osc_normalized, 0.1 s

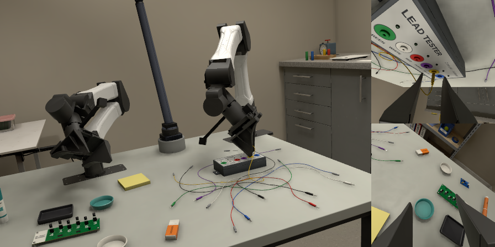R 278 -306 125, 84 5 -53, 40 -72 57, 75. L 331 120 47, 43 44 -79, -71 70 0, 35. Camera 1124 -413 375, -90 38 -23, 41 90 -11

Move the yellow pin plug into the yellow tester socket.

[0.000, 0.000, 0.000, 0.000, 0.000, 0.000, -1.00, -0.011, -0.017, 0.045, 0.003, 0.002, 0.000, 0.07]
